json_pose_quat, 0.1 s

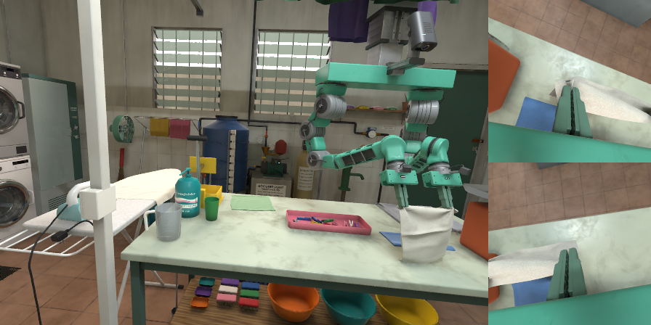R 409 -84 198, 48 0 -88, -1 -100 -1, 2. L 409 82 198, 48 -1 -88, -1 -100 1, 2. Base. Camera 1189 -704 488, -98 5 -18, 4 100 5
{"right": {"position": [0.409, -0.084, 0.198], "rotation": [0.003, -0.968, 0.004, -0.249], "gripper": 0.002}, "left": {"position": [0.409, 0.082, 0.198], "rotation": [0.004, 0.969, -0.002, 0.247], "gripper": 0.002}, "base": [0.000, 0.000, 0.000]}

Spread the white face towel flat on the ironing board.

{"right": {"position": [0.391, -0.084, 0.248], "rotation": [0.002, -0.968, 0.004, -0.251], "gripper": 0.005}, "left": {"position": [0.392, 0.082, 0.248], "rotation": [0.004, 0.968, -0.002, 0.251], "gripper": 0.000}}
